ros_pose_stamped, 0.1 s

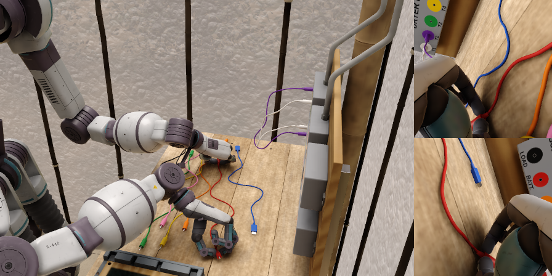R 624 -250 6, 14 -55 -82, 99 15 8, 0, tips 23 44 132, 27 70 135, 9 55 79. L 628 199 5, 7 57 -82, -100 2 -7, 0, tips 24 -44 133, 27 -71 135, 9 -55 80. Base. Camera 602 -1046 872, -1 85 -52, 100 2 0
right_pose: {position: {x: 0.6238, y: -0.2503, z: 0.0058}, orientation: {x: 0.632, y: 0.715, z: -0.166, w: 0.247}}
right_gripper: {position: 0.0000}
right_thumb: {thumb_x: 0.0235, thumb_y: 0.0439, thumb_z: 0.1322}
right_index: {index_x: 0.0272, index_y: 0.0703, index_z: 0.1349}
right_middle: {middle_x: 0.0088, middle_y: 0.0550, middle_z: 0.0789}
left_pose: {position: {x: 0.6279, y: 0.1994, z: 0.0053}, orientation: {x: -0.675, y: 0.673, z: 0.188, w: 0.238}}
left_gripper: {position: 0.0000}
left_thumb: {thumb_x: 0.0238, thumb_y: -0.0443, thumb_z: 0.1329}
left_index: {index_x: 0.0271, index_y: -0.0708, index_z: 0.1350}
left_middle: {middle_x: 0.0089, middle_y: -0.0552, middle_z: 0.0796}
base: {forward: 0.0000, left: 0.0000, turn_left: 0.000}

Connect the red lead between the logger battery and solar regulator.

right_pose: {position: {x: 0.6233, y: -0.2513, z: 0.0063}, orientation: {x: 0.614, y: 0.688, z: -0.229, w: 0.313}}
right_thumb: {thumb_x: 0.0254, thumb_y: 0.0537, thumb_z: 0.1275}
right_index: {index_x: 0.0292, index_y: 0.0603, index_z: 0.1294}
right_middle: {middle_x: 0.0088, middle_y: 0.0550, middle_z: 0.0788}
left_pose: {position: {x: 0.6274, y: 0.2013, z: 0.0059}, orientation: {x: -0.655, y: 0.649, z: 0.251, w: 0.296}}
left_gripper: {position: 0.0005}
left_thumb: {thumb_x: 0.0256, thumb_y: -0.0548, thumb_z: 0.1281}
left_index: {index_x: 0.0290, index_y: -0.0602, index_z: 0.1298}
left_middle: {middle_x: 0.0089, middle_y: -0.0562, middle_z: 0.0787}
base: {forward: 0.0001, left: 0.0000, turn_left: 0.000}
